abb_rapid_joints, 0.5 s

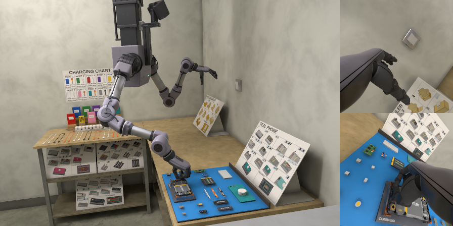R joints -19 41 92 48 -35 -12, 372 -496 39, 0 0 -100, 99 14 0, 0, tips 15 39 108, 21 50 110, 5 43 71, -11 41 63, -27 38 57. L joints 18 14 140 0 -100 0, 480 345 444, 35 24 -91, -94 1 -35, 96, tips 15 12 123, 26 -105 124, 5 -106 125, -16 -106 122, -40 -102 103. Torso joints 570. Base. Camera 554 -1721 665, -18 96 -22, 98 17 -5
T_ROB_R: MoveAbsJ [-19.1,41.2,91.7,48.2,-35.4,-11.7], vmax, fine, tool0;
T_ROB_R: g_MoveTo 0.0;
T_ROB_R: Set_thumb [15.3,39.5,108.5];
T_ROB_R: Set_index [21.1,50.0,109.6];
T_ROB_R: Set_middle [5.0,43.3,71.3];
T_ROB_R: Set_ring [-11.4,41.0,63.3];
T_ROB_R: Set_little [-27.1,37.6,57.2];
T_ROB_L: MoveAbsJ [18.2,13.9,139.9,0.1,-100.2,-0.1], vmax, fine, tool0;
T_ROB_L: g_MoveTo 96.0;
T_ROB_L: Set_thumb [15.0,12.0,123.1];
T_ROB_L: Set_index [25.9,-105.4,124.4];
T_ROB_L: Set_middle [5.0,-106.2,125.3];
T_ROB_L: Set_ring [-16.1,-106.3,121.7];
T_ROB_L: Set_little [-39.7,-102.0,103.2];
Set_torso [569.7];
Set_base [0.0,0.0,0.0];

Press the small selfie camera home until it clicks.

T_ROB_R: MoveAbsJ [-18.2,39.4,89.4,48.7,-34.8,-14.5], vmax, fine, tool0;
T_ROB_R: Set_thumb [16.2,41.4,107.4];
T_ROB_R: Set_index [21.1,48.3,108.7];
T_ROB_R: Set_middle [5.0,43.3,71.4];
T_ROB_R: Set_ring [-11.3,40.5,62.5];
T_ROB_R: Set_little [-27.1,37.6,57.3];
T_ROB_L: MoveAbsJ [18.1,14.3,140.0,0.3,-100.3,0.2], vmax, fine, tool0;
T_ROB_L: Set_thumb [15.0,11.9,123.1];
Set_base [0.0,-0.1,0.0];
